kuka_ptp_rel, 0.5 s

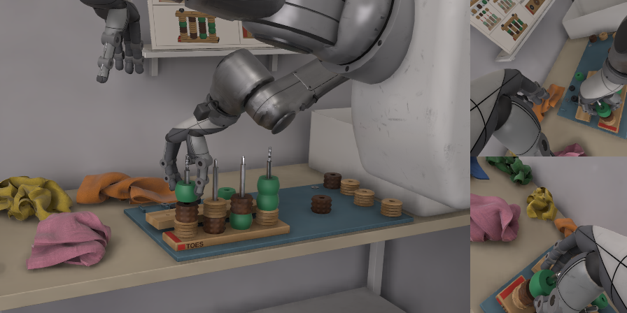R joints 80 20 -95 105 35 -72 97, 576 142 920, 2 -2 -100, 94 34 2, 37, tips 14 24 134, 26 76 135, 7 78 135, -12 47 60. L joints 89 89 -84 131 86 -44 26, 570 263 1130, 0 0 -100, -77 64 0, 104, tips 9 10 133, 25 -112 135, 6 -113 135, -11 -113 131. Torso joints 763. Base. Camera -527 632 1288, 86 -45 -25, -46 -89 3

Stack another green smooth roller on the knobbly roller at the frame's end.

R: PTP_REL {A1 2.50, A2 12.96, A3 3.50, A4 10.84, A5 5.23, A6 -2.85, A7 0.07}
R: GRIP(53.4)
R: SET_thumb({thumb_x -1.4, thumb_y -9.3, thumb_z -0.2})
R: SET_index({index_x 0.3, index_y 9.6, index_z 0.3})
R: SET_middle({middle_x 0.1, middle_y 8.2, middle_z 0.2})
R: SET_ring({ring_x -0.5, ring_y -1.0, ring_z 5.1})
L: PTP_REL {A1 0.07, A2 0.01, A3 0.03, A4 -0.09, A5 0.21, A6 -0.04, A7 -0.15}
SET_torso({t1 -0.8})
